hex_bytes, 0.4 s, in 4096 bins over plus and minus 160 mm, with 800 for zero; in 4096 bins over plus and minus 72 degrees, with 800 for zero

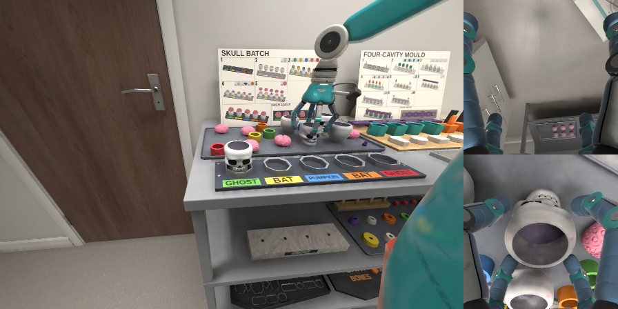R 247 156 465, 0 100 0, -96 0 27, 74, tips 0 -44 123, 43 0 123, 0 43 123, -44 0 123. L -489 -51 -96, 0 100 0, 75 0 66, 126, tips 0 73 123, 73 0 123, 0 -73 123, -73 0 123. Base. Head -41 29. Camera 214, 0 48 88, 100 0 0

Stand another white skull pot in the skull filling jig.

7FF7FA832800800800AAE80089D80076280080080076280089E800800800800800800800800000800800800800800800800800800800800800800800800800800
